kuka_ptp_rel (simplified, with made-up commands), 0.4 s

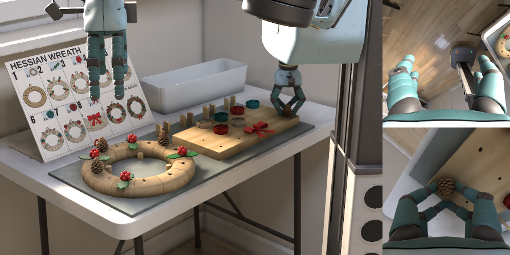R joints -48 5 67 90 46 -76 -68, -44 -566 54, 0 0 -100, 100 -5 0, 26, tips 18 -21 130, 19 21 131, -19 5 125, -19 -5 125. L joints 120 69 -106 110 104 -98 131, 427 306 443, 0 0 -100, 0 -100 0, 112, tips 19 66 131, 19 -66 131, -19 -66 131, -19 66 131. Torso joints 810. Base. Camera 341 1297 754, -4 -93 -37, -100 5 -1

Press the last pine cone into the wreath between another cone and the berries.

R: PTP_REL {A1 -0.81, A2 -0.34, A3 0.61, A4 1.80, A5 0.50, A6 -1.18, A7 0.49}
R: GRIP(10.9)
R: SET_thumb({thumb_x 0.0, thumb_y -4.6, thumb_z 5.1})
R: SET_index({index_x 0.0, index_y 7.2, index_z 9.1})
R: SET_middle({middle_x 0.0, middle_y 7.0, middle_z 8.4})
R: SET_ring({ring_x 0.0, ring_y -7.1, ring_z 8.4})
